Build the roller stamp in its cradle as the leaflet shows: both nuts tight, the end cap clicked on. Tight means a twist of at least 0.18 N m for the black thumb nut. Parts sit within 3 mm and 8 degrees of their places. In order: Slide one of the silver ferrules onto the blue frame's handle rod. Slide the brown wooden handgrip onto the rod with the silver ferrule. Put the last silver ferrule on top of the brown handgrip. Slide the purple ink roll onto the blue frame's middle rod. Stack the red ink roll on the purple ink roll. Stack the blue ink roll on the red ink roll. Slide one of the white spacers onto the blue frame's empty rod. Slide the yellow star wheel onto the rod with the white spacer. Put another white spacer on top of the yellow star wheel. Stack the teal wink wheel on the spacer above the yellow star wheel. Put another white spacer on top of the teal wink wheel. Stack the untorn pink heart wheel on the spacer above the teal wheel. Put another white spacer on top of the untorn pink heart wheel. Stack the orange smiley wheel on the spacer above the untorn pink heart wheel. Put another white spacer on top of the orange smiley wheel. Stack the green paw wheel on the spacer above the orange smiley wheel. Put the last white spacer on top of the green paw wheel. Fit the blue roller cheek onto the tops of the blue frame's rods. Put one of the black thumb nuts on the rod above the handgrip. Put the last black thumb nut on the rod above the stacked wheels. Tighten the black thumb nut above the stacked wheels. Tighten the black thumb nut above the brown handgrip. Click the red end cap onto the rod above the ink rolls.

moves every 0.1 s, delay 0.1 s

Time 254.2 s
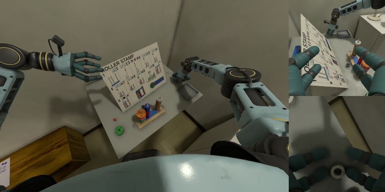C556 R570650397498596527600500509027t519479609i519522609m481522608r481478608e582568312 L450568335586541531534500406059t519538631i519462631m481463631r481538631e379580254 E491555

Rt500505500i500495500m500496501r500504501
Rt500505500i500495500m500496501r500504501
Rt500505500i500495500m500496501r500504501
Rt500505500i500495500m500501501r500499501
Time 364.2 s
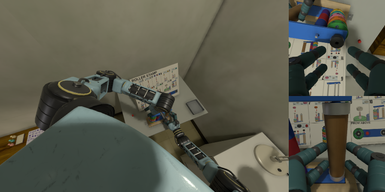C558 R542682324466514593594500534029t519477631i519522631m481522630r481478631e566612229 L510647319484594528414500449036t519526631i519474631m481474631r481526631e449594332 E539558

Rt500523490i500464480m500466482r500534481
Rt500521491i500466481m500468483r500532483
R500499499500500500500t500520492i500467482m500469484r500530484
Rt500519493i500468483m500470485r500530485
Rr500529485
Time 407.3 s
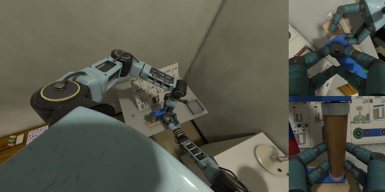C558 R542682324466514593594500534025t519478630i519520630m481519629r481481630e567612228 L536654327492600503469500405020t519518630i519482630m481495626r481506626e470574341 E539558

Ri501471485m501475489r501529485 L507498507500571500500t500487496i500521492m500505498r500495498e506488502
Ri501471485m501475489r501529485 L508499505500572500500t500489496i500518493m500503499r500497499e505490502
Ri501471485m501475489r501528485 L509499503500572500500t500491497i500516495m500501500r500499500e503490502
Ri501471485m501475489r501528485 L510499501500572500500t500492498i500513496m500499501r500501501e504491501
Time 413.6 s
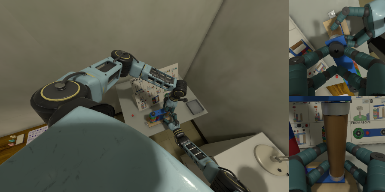C558 R541682324466514593594500534025t519478630i519520630m481519630r481481630e566612228 L536654326491600501489500401020t519518630i519481630m481495625r481506625e470574341 E539558

Ri501472486m501475489r501528486 L505499508500570500500t500487496i500521492m500505498r500495498e504487503
Ri501472486m501475489r501528486 L507499507500571500500t500489497i500518494m500502500r500498500e506488502
Ri501472486m501475489r501528486 L508499505500572500500t500492497i500515495m500499500r500501500e505489502
Ri501472486m501476489r501528486 L509499503500572500500t500493498i500512496m500497501r500503501
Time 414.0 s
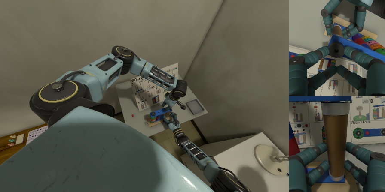C558 R542682324466514593594500534025t519478630i519520630m481519630r481481630e567612228 L538654329495600507420500440021t519518631i519481631m481494627r481507627e472571342 E539558

Ri501472486m501476489r501528486 L510499502500572500500t500495499i500509497m500495502r500505502
Ri501472486m502476489r501528486 L510499499500571500500t500496499i500508498m500494502r500506502
Ri501472486m502476489r501528486 L510499497500571500500i500507498m500495502r500505502e503492501
Ri501472486m502476489r501528486 L509500495500572500500t500496499m500496501e503491501
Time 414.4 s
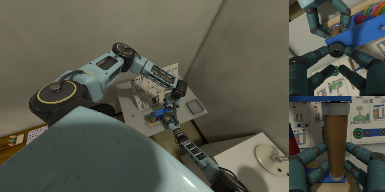C558 R541682324466514593594500534025t519478630i519520630m481519630r481481630e567612228 L542654330502600508402500521023t519519631i519480631m481489628r481511628e473568342 E539558

Ri501472486m502475489r501528486 L508500493500572500500i500508498m500499501e505493500
Ri501472486m502475489r501528486 L506500491500572500500t500494499i500511497m500502500r500498500e504494500
Ri501472486m502476489r501528486 L504500490500572500500t500494498i500512496m500503499r500497499e503495500
Ri501472486m502476489r501528486 L501500489500572500500i500511497e503495500
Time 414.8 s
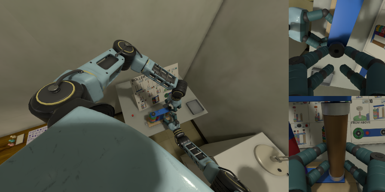C558 R541682324466514593594500534025t519478630i519520630m481519630r481481630e566612228 L545654328508600504452500588022t519519631i519480631m481488629r481513629e474565342 E539558

Ri501472486m502476489r501528486 L499499488500572500500t500495499i500509498m500499500r500501500
Ri501472486m502476489r501528486 L497499488500571500500t500496499i500507498m500497501r500503501
Ri501472486m502476489r501528486 L495500489500571500500i500506498
Ri501472486m502475489r501528486 L493500490500571500500i500505498m500497501r500503501e502497500
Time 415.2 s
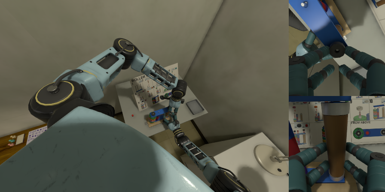C558 R541682324466514593594500534025t519478630i519520630m481519630r481481630e566612228 L545654324508600497535500594023t519520631i519481631m481487629r481513629e475564342 E539558

Ri501472486m502475489r501528486 L491500491500572500500t500496499e503496500
Ri501472486m502475489r501528486 L490499493500572500500t500495499i500506498m500499500r500501500e502496500
Ri502472486m502476489r501528486 L490500495500568500500t500496499i500505499m500501500r500499500e504499499
Ri502472486m502476489r501528486 L492500497500548500500t500499500i500502500m500501500r500499500
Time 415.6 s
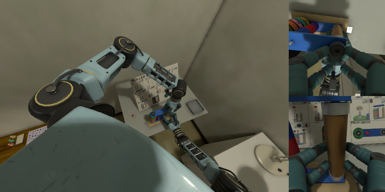C558 R541682324466514593594500534025t519478630i519520630m481519630r481480630e567612228 L542654321503600492594500535023t519520631i519481631m481486630r481515630e475563342 E539558

Ri502472486m502476489r501528486 L495500498500525500500t500501500i500499500m500499500r500501500
Ri502472486m502475489r501528486 L498499499t500503500i500497500m500496500r500504500
Ri502472486m502475489r501528486 Lt500505500i500495500m500494500r500506500
Ri502472486m502475489r502528486 Lt500505500i500494500m500492501r500508501
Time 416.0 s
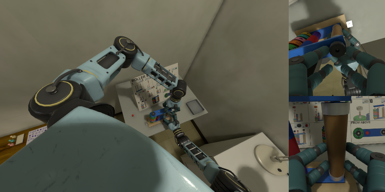C558 R541682324466514593594500534025t519478630i519520630m481519630r481481630e567612228 L541654321501600491600500503027t519522632i519479631m481484630r481516630e475562342 E539558

Ri502472486m502476489r502528486 Lt500503500i500496500m500493501r500507501
Ri502472486m502476489r502528486 Lt500500499m500494501r500506501
Ri502472486m502476489r502528486
Ri502472486m502475489r502528486
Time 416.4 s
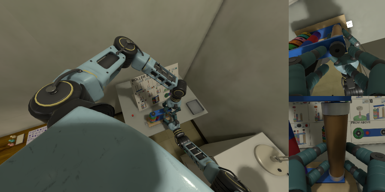C558 R542682324466514593594500534025t519478630i519520630m481519630r481481630e567612228 L541654321501600491600500504035t519526631i519475631m481477631r481523631e476562342 E539558

Ri502472486m502475489r502528486
Ri502472486m502475489r502528486
Ri502472486m502475489r502528486
Ri502472486m502475489r502528486
Ri502472486m502476489r502528486 L500500499500496500500
Ri502472486m502476489r502528486 L503500500500476500500
Ri502472486m502475489r502528486 L506500501500454500500
Ri502472486m502475489r502528486 L508500503500437500500e499502500
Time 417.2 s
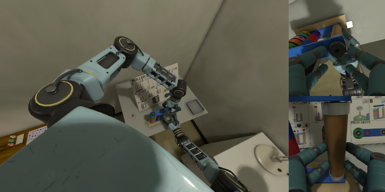C558 R541682324466514593594500534025t519478630i519520630m481519630r481481630e567612228 L541654321501600491599500511034t519525631i519474631m481475631r481525631e475563342 E539558

Ri502472486m502475489r502528486 L508500505500430500500e500500500
Ri502472486m502475489r502528486 L507499507500428500500
Ri502472486m502475489r502528486 L505499508500428500500
Ri502472486m502475489r502528486 L503499509500428500500
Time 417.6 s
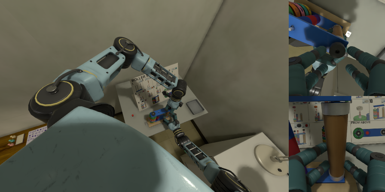C558 R541682324466514593594500534025t519478630i519520630m481519630r481481630e567612228 L544654323507600495562500578034t519525631i519474631m481475631r481525631e475563342 E539558

Ri502472486m502475489r502528486 L501499509500428500500e501504499
Ri502472486m502475489r502528486 L499500509500428500500e501504499
Ri502472486m502476489r502528486 L497500509500428500500e501504499
Ri502472486m502475489r502528486 L495500508501428500500e500505499
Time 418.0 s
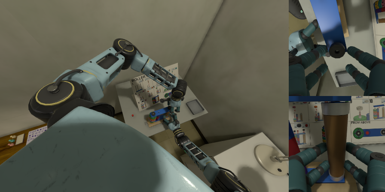C558 R542682324466514593594500534025t519478630i519520630m481519630r481481630e567612228 L545654326508600501481500598034t519525631i519474631m481475631r481525631e474564342 E539558

Ri502472486m502475489r502528486 L493499507501428500500e499506499
Ri502472486m502475489r502528486 L491499505501428500500e498507499
Ri502472486m502475489r502528486 L490499504500428500500e498508499
Ri502472486m502475489r502528486 L489500501500428500500e497508499
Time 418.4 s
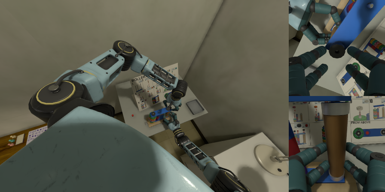C558 R542682324466514593594500534025t519478630i519520630m481519630r481481630e566612228 L543654329504600508413499550034t519525631i519474631m481475631r481525631e474566342 E539558

Ri502472486m502475489r502528486 L489500499500428500500e497508499
Ri502472486m502475489r502528486 L489500497501428500500e496508499
Ri502472486m502475489r502528486 L489499495501428500500e496508499
Ri502472486m502475489r502528486 L491499493501428500500e497510498
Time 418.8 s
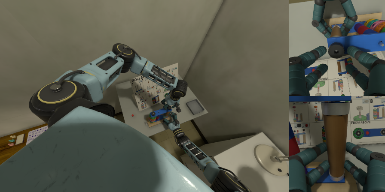C558 R541682324466514593594500534025t519478630i519520630m481519630r481481630e567612228 L539654330497600508406499466034t519525631i519474631m481475631r481525631e473569342 E539558

Ri502472486m502475489r502528486 L493500491500428500500e496510498
Ri502472486m502475489r502528486 L495500490500428500500e497512497
Ri502472486m502475489r502528486 L497500489500432500500t500496500i500506499m500504500r500496500e496510498
Ri502472486m502475489r502528486 L498499492501452500500
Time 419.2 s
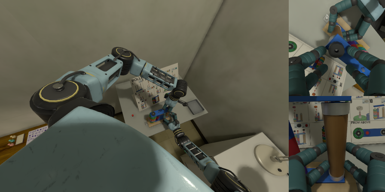C558 R542682324466514593594500534025t519478630i519520630m481519630r481481630e567612228 L536654327492600503464500407034t519525631i519474631m481475631r481525631e471572341 E539558

Ri502472486m502475489r502528486 Lt500496500i500505500m500504500
Ri502472486m502475489r502528486 Lt500496500i500504500m500504500r500496500
Ri502472486m502475489r502528486 Lt500495499i500509498m500509498r500491498
Ri502472486m502475489r502528486 Lt500483493i500527488m500526489r500474489
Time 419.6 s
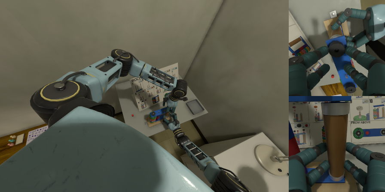C558 R542682324466514593594500534025t519478630i519520630m481519630r481481630e567612228 L536654325491600500506500400025t519521631i519479631m481480631r481521631e470574341 E539558

Ri502472486m502475489r502528486 L500500499500504500500t500473486i500540475m500538476r500462476
Ri502472486m502475489r502528486 L500500502500524500500t500476489i500535479m500528483r500472483
Ri502472486m502475489r502528486 L501499506500547500500t500479491i500532483m500517491r500483491
Ri502472486m502475489r502528486 L503499508499563500500t500482494i500528487m500512494r500488494e504489502
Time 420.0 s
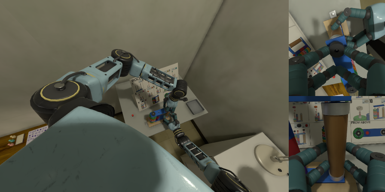C558 R542682324466514593594500534025t519478630i519520630m481519630r481481630e567612228 L536654325491600501498500400020t519518630i519482630m481495625r481505625e471574341 E539558

Ri502472486m502475489r502528486 L504499508499570500500t500484495i500525489m500510496r500490496
Ri502472486m502475489r502528486 L506499507500571500500t500486496i500522491m500508497r500492497
Ri502472486m502475489r502528486 L508499506500572500500t500488496i500519493m500505498r500495498
Ri502472486m502475489r502528486 L509500504500572500500t500491497i500515495m500501500r500499500e505491501
